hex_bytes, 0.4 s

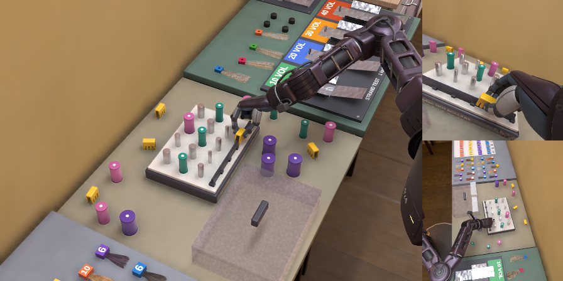R 72 973 1024, -31 91 -28, -86 -14 50, 11, tips 13 27 104, 20 50 105, 5 51 105, -8 35 47, -18 34 43. Base. Camera 1049, 0 70 71, 100 1 0

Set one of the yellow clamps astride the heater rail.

8277FA8427E86767BAFFF800800800800800800800800800800800800800800800800800800
